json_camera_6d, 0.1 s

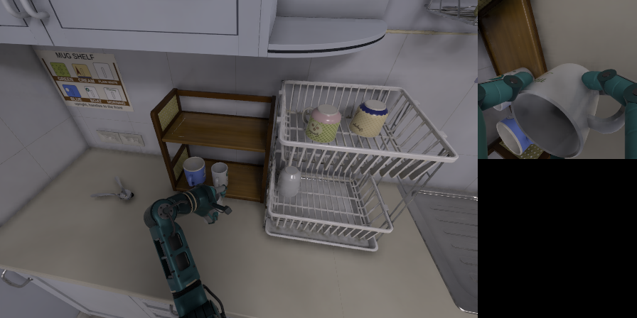R -87 151 752, 23 26 94, -75 66 0, 75, tips 0 -39 151, 33 19 152, -52 30 152. Base. Head -1 41. Camera 725, 0 -75 -66
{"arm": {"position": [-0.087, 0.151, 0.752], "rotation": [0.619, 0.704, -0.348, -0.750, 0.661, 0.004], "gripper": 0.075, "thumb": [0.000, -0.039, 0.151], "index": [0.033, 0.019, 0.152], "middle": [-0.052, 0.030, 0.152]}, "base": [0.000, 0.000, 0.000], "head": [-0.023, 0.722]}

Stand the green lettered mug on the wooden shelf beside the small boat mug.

{"arm": {"position": [-0.040, 0.118, 0.780], "rotation": [0.601, 0.704, -0.380, -0.766, 0.642, -0.023], "gripper": 0.060, "thumb": [-0.001, -0.019, 0.145], "index": [-0.002, 0.009, 0.137], "middle": [-0.008, 0.006, 0.140]}, "base": [0.000, 0.000, 0.000], "head": [-0.022, 0.722]}
